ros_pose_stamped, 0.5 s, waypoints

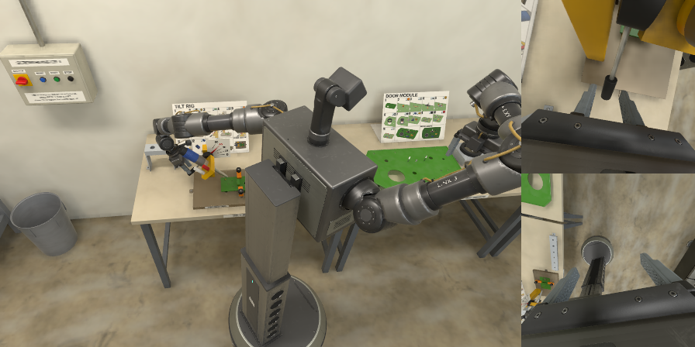R 409 -285 652, 0 0 -100, 0 -100 0, 110. L -171 654 118, 39 -18 -90, -43 -91 0, 42. Base. Camera -532 -573 1341, 39 59 -71, 85 -52 3
right_pose: {position: {x: 0.4088, y: -0.2849, z: 0.6516}, orientation: {x: -1.000, y: 0.000, z: 0.000, w: 0.001}}
right_gripper: {position: 0.1100}
left_pose: {position: {x: -0.1714, y: 0.6540, z: 0.1181}, orientation: {x: 0.952, y: -0.213, z: 0.216, w: 0.048}}
left_gripper: {position: 0.0418}
base: {forward: 0.0000, left: 0.0000, turn_left: 0.000}

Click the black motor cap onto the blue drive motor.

right_pose: {position: {x: 0.4091, y: -0.2848, z: 0.6515}, orientation: {x: -1.000, y: 0.000, z: 0.000, w: 0.001}}
left_pose: {position: {x: -0.1592, y: 0.6478, z: 0.0888}, orientation: {x: 0.952, y: -0.212, z: 0.215, w: 0.048}}
